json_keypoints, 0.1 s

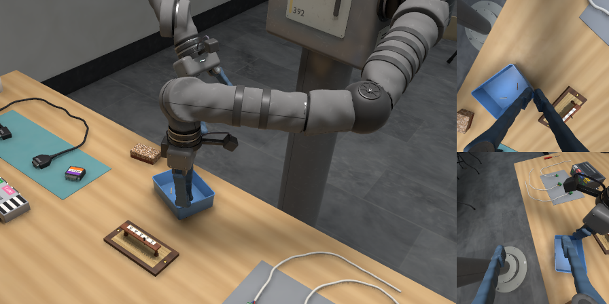R 444 5 172, 2 64 -77, 100 -2 1, 124. L 609 49 64, 1 0 -100, 85 53 0, 4. Camera 1160 620 798, -61 -51 -60, -67 74 6
{"right": {"points": [441.8, -72.1, 264.0, 371.8, 6.5, 171.7, 515.8, 3.8, 172.6]}, "left": {"points": [608.4, 48.7, 184.2, 619.2, 55.1, 64.3, 598.8, 42.4, 64.2]}}

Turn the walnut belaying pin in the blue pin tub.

{"right": {"points": [430.2, -65.6, 247.7, 375.9, 30.6, 161.8, 517.4, 4.0, 163.3]}, "left": {"points": [607.2, 49.2, 184.4, 618.1, 57.4, 64.4, 596.7, 40.9, 64.3]}}
